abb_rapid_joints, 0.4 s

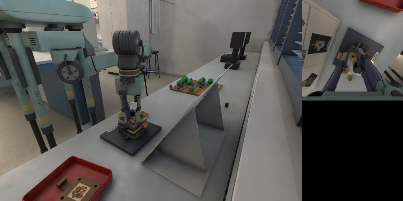R joints -57 100 74 118 73 98 0, 634 -30 112, 0 -1 -100, -90 -44 0, 24. Torso joints 562. Base. Camera 953 -372 386, -52 75 -42, 82 57 -1
MoveAbsJ [-56.6,100.2,74.4,118.0,73.5,98.3,-0.1], vmax, fine, tool0;
g_MoveTo 24.2;
Set_torso [562.4];
Set_base [0.0,0.0,0.0];

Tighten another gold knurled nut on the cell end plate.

MoveAbsJ [-57.2,102.3,75.7,118.2,72.4,96.0,-18.0], vmax, fine, tool0;
g_MoveTo 34.4;
Set_base [-0.2,-0.2,0.0];
